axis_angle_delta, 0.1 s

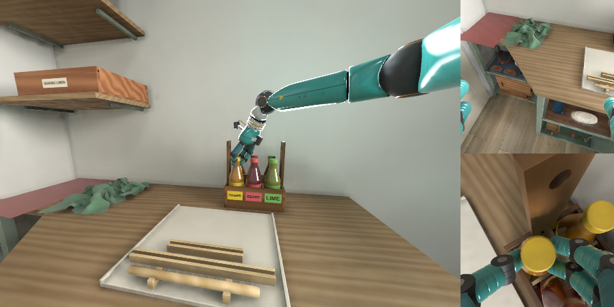R 616 -439 176, 49 8 -87, 22 -98 4, 18, tips 0 -18 145, 12 19 147, -12 15 146. L 416 295 374, 70 -45 -56, -55 -83 -3, 126, tips 0 75 145, 12 -74 147, -12 -74 147. Base. Head -39 9. Camera 181 -58 300, 77 -61 -16, -62 -78 0

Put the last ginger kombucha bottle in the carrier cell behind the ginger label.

right position: -0.1 -0.1 -0.2; rotation: -0.12 -0.90 -0.41 0.1; gripper: 0.4; thumb: 0.0 2.1 -1.0; index: 0.0 -2.1 -0.9; middle: 0.0 -1.3 -0.5
left position: 0.0 0.0 0.0
base: 0.0 0.0 0.0
head: 0.1 0.1
